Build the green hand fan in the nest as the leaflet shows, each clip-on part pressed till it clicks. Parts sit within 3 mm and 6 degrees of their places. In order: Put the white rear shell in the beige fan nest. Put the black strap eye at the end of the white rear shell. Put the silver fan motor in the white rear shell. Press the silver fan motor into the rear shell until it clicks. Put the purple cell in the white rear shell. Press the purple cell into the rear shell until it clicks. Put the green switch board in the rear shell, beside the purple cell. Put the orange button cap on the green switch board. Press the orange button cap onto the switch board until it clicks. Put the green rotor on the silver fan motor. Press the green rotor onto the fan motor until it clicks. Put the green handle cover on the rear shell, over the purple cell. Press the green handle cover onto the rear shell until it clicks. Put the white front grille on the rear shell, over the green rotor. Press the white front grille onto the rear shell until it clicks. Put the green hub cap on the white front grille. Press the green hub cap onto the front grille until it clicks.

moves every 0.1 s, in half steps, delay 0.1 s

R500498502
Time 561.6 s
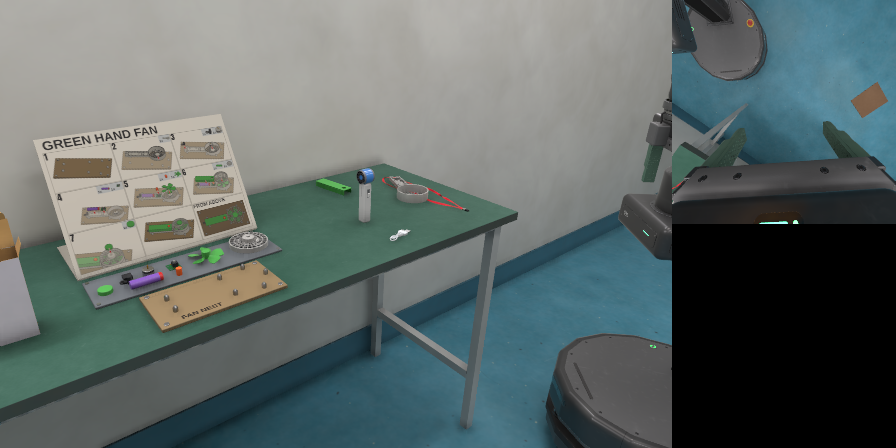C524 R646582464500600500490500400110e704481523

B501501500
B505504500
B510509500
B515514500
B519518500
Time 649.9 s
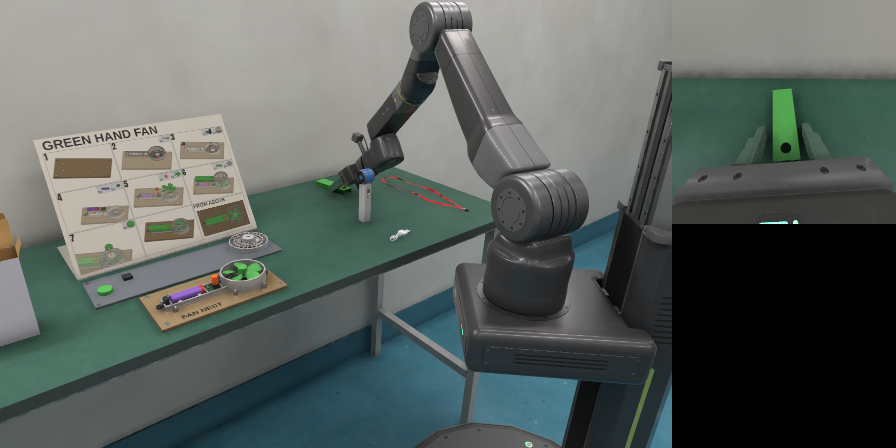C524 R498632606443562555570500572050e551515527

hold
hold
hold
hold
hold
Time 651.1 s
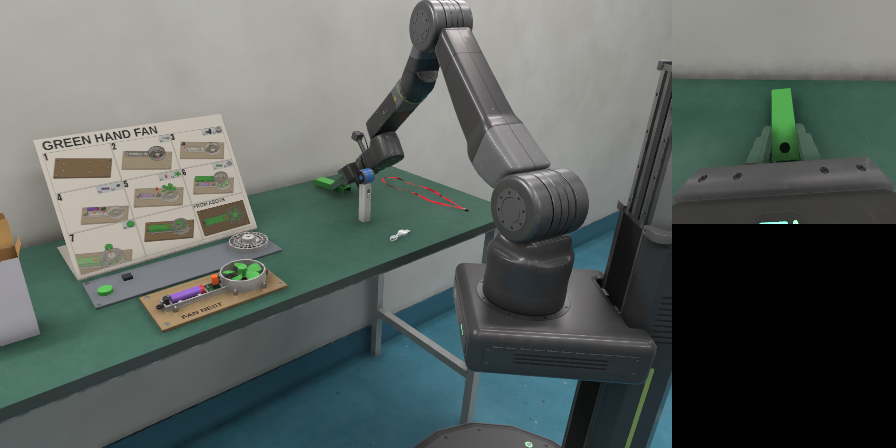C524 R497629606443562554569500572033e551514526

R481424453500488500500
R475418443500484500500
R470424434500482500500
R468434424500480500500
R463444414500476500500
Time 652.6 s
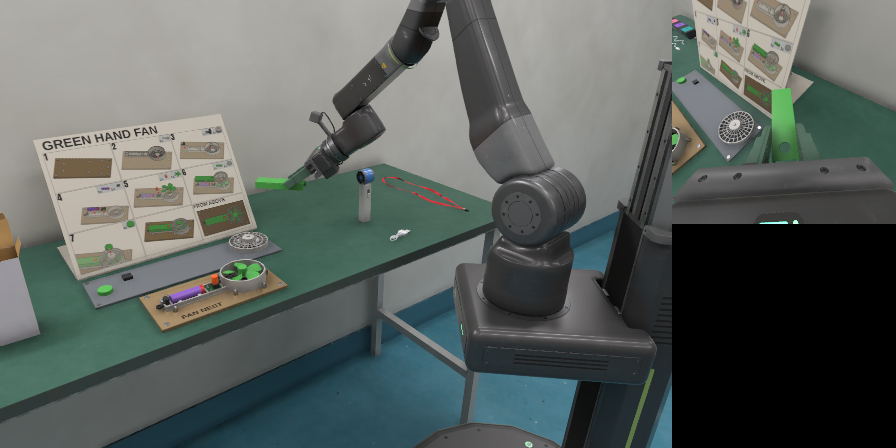C524 R467605537422562510512500599033e547490492

R460516398500472500500
R460514396500472500500
R460514396500472500500
R462514398500472500500
R462514398498472500500
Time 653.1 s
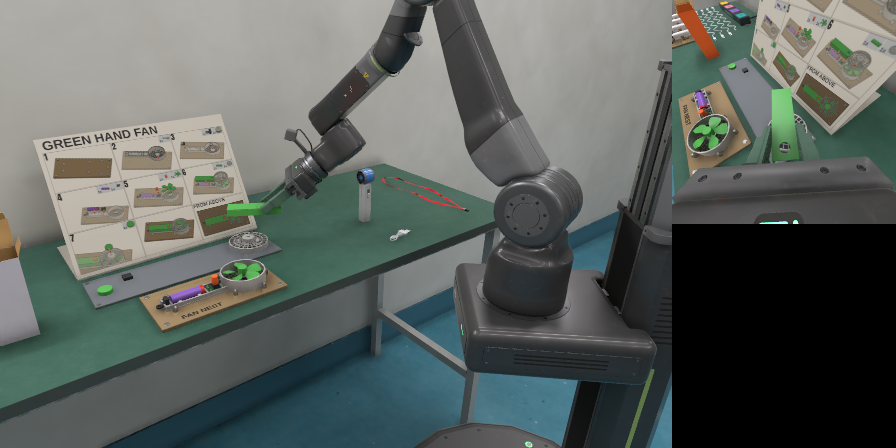C524 R455610509422562489485500599033e538492486

R462516398498472502500
R462516398500472502500
R462514398500472500500
R462516398500472500500
R464520400500472500500
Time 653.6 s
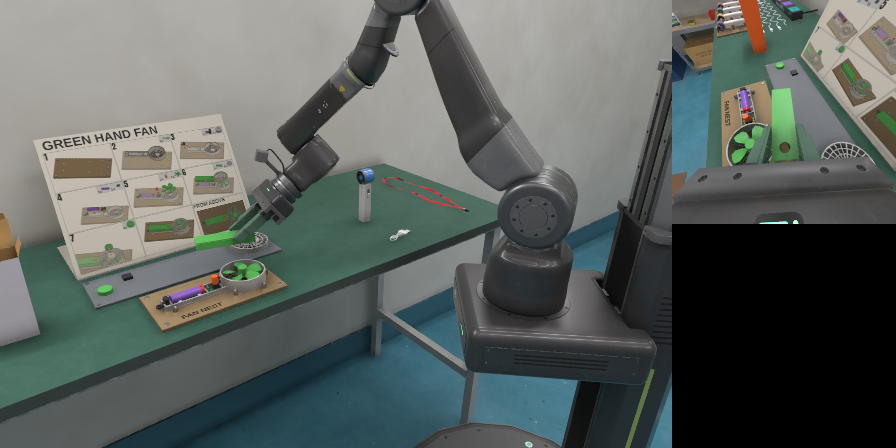C524 R444615481428562468460500592033e527495478

R464520402500472500500
R467520408500474500500
R476518427500480502500
R483514451498488502500
R493510476498494500500
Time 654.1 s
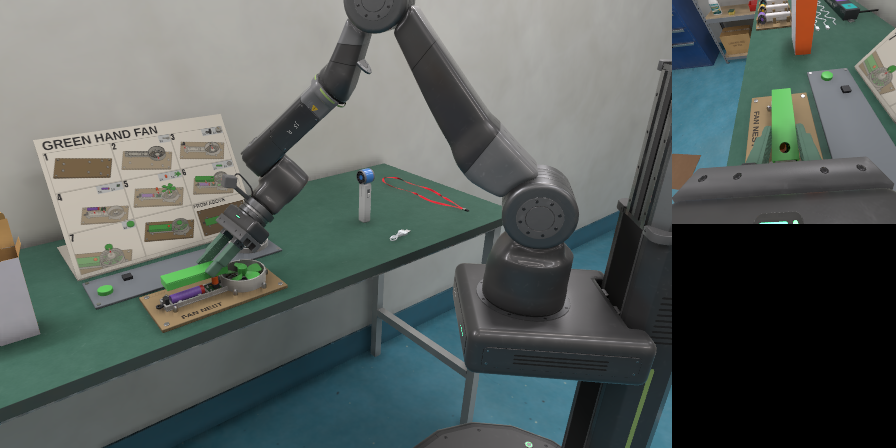C524 R435621458437562453440500580033e516501470

R500506494
hold
R502500500
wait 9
R502500500
R502502502
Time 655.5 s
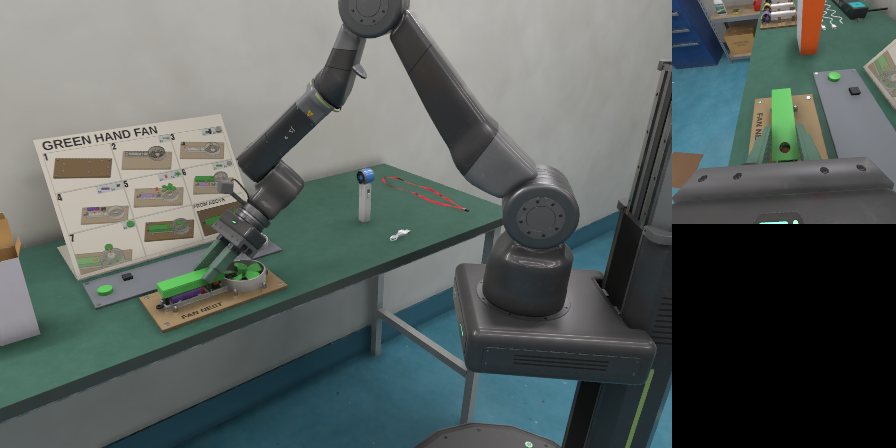C524 R434622456438562452439501579033e514503469

R502506502
R502510500500502500500
R502512500
R502510500
R502506500
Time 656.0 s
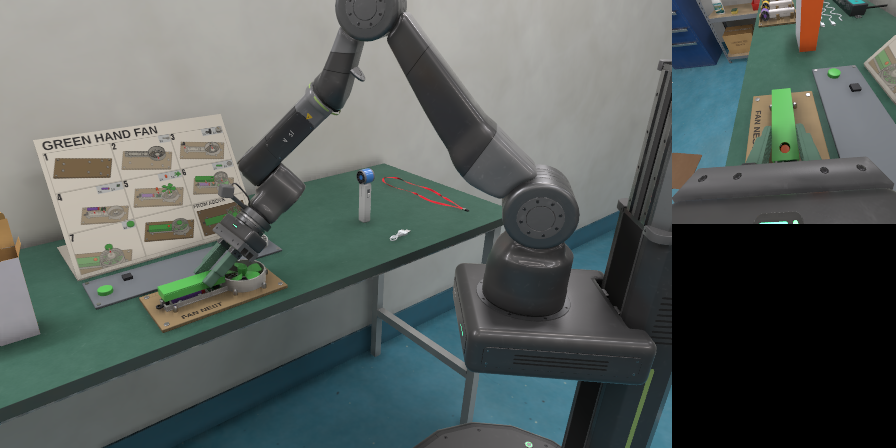C524 R434625456437562452440501580033e512505470

hold
R502500500
hold
hold
R502502498
R502504498
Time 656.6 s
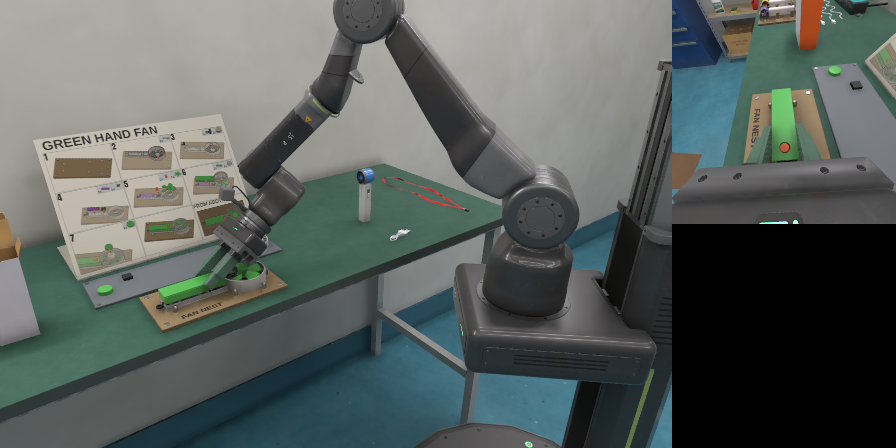C524 R434626456437562452440501580033e512505470

R502504500
R500502500500500500510
R500500500500500500509
hold
hold
